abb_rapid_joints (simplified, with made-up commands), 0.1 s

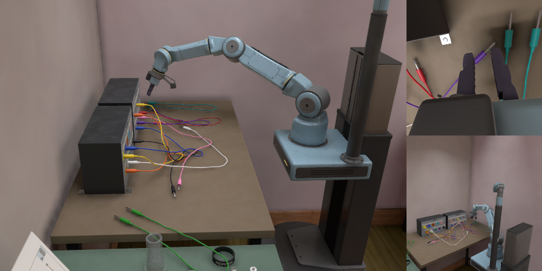R joints 39 62 32 50 -37 59 -33, 751 -315 98, 42 0 -91, -1 -100 -1, 20. Torso joints 511. Base. Camera 621 1548 748, -6 -90 -43, -100 6 1
MoveAbsJ [38.7,61.7,31.8,49.9,-37.1,59.3,-32.9], v10, fine, tool0;
g_MoveTo 20.4;
Set_torso [511.3];
Set_base [0.0,0.0,0.0];

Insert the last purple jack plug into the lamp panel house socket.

MoveAbsJ [38.6,61.6,31.8,50.1,-37.2,59.2,-32.6], v150, fine, tool0;
Set_base [0.0,-19.2,0.0];
